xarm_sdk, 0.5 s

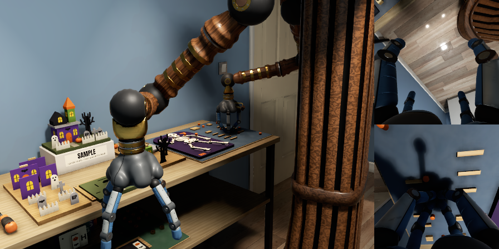R 514 -510 25, 0 0 -100, 91 42 0, 10, tips 0 -15 178, 15 0 178, 0 15 178, -15 0 178. L 217 618 127, 0 0 -100, 0 -100 0, 195, tips 0 110 179, 110 0 179, 0 -110 179, -110 0 179. Base. Camera -286 1164 559, 52 -81 -26, -85 -53 -4
right.set_servo_cartesian([513.7, -510.2, 25.0, 179.9, 0.2, 114.7])
right.set_gripper_position(43)
right.move_thumb(0.0, -14.7, 177.6)
right.move_index(14.9, 0.1, 177.7)
right.move_middle(0.2, 14.8, 177.8)
right.move_ring(-14.6, -0.2, 177.5)
left.set_servo_cartesian([217.1, 617.9, 127.0, 180.0, 0.2, 0.0])
left.set_gripper_position(850)
left.move_thumb(0.0, 109.7, 178.8)
left.move_index(109.7, 0.0, 178.8)
left.move_middle(0.0, -109.8, 178.8)
left.move_ring(-109.8, 0.0, 178.8)
base.move(0.0, 0.0, 0.0)

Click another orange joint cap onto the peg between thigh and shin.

right.set_servo_cartesian([512.7, -505.2, 47.8, 180.1, 0.1, 115.7])
right.set_gripper_position(0)
right.move_thumb(0.0, -8.5, 174.1)
right.move_index(5.6, 0.1, 172.7)
right.move_middle(-0.1, 4.1, 171.9)
right.move_ring(-5.2, -0.1, 172.2)
left.set_servo_cartesian([217.2, 617.6, 127.2, 180.0, 0.1, 0.0])
base.move(0.0, -0.1, 0.0)
